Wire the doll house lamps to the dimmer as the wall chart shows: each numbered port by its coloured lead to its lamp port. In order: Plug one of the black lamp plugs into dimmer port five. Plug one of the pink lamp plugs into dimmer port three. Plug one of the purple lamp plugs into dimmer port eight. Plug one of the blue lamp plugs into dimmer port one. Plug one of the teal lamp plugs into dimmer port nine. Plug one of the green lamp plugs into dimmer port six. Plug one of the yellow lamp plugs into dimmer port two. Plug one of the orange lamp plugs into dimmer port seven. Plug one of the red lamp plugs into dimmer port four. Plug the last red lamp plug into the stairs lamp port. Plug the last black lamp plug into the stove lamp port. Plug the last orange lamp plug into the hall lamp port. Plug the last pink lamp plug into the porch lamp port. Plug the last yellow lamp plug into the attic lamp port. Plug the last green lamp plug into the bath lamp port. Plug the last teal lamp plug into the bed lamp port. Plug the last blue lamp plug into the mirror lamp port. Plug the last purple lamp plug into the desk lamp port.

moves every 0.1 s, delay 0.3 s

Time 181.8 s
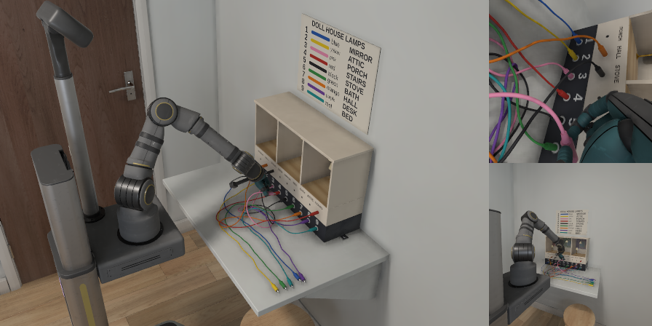C533 R518768620547586483511514598002t514528590i516548592m506538553e432678602

R471491556499480504500
R472491556499480504500
R477495556499481503500
R484502555498482503500
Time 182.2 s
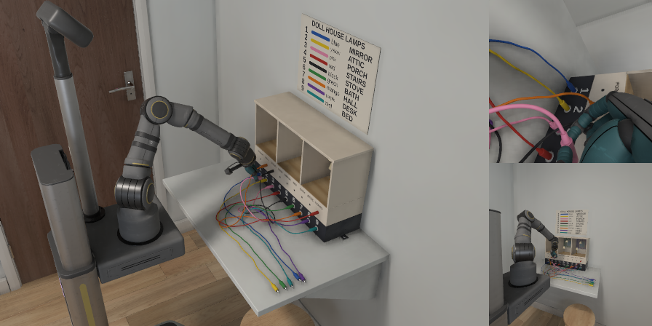C533 R507764643546589494483516597002t514528590i515548592m506538552e427678604

R495510552498484502500t501508496i501492495m500500501
R505517547499487502500t502510495i502491494
R511520541500490502500t502511494i503489493
R514521535500492501500t502513493i503488492
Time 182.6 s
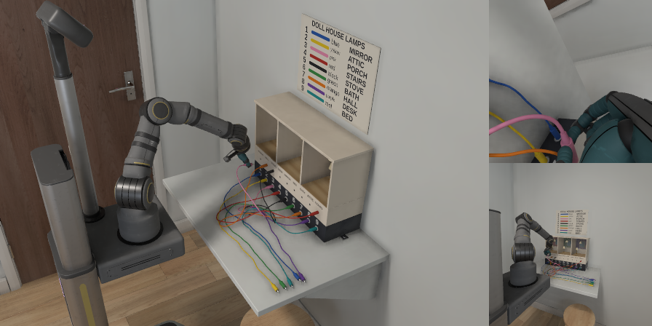C533 R502765661544590500464517592002t514528590i515548592m506538552e428684610

R514517526500494500500t502515492i503486491
R512511517t502516491i504485490
R509505508
Rt502518490i504484489
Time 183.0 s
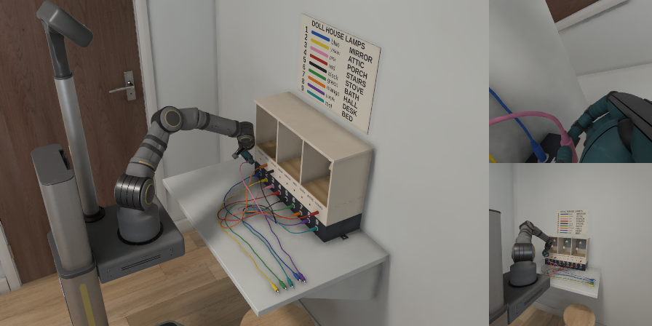C533 R506772674542591504454518587002t515528590i515548591m506538553e436696616

Rt502515492i503485491
Rt501511495i502489494m500500499
Rt501508496i502491495
Rt501508497
